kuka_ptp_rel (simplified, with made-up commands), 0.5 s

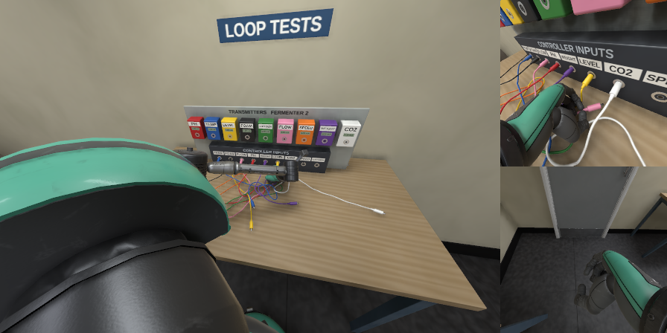R joints -4 39 22 130 22 -99 87, 419 -418 177, 38 26 -89, 26 -95 -17, 10, tips 18 29 106, 18 65 108, 7 43 74, -10 40 66, -22 39 59. L joints 44 56 -62 87 21 -81 139, 527 442 -1, 38 4 -93, 7 -100 -1, 0, tips 17 -44 106, 18 -60 106, 6 -43 71, -10 -41 63, -21 -39 57. Torso joints 292. Base. Head 51 37. Camera 87 67 558, 45 63 -64, 78 -62 -6

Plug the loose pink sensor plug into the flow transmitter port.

R: PTP_REL {A1 -0.12, A2 -0.05, A3 0.17, A4 0.01, A5 0.06, A6 0.08, A7 -0.08}
L: PTP_REL {A1 -0.57, A2 5.26, A3 -0.58, A4 13.92, A5 1.68, A6 -7.99, A7 4.61}
L: GRIP(0.4)
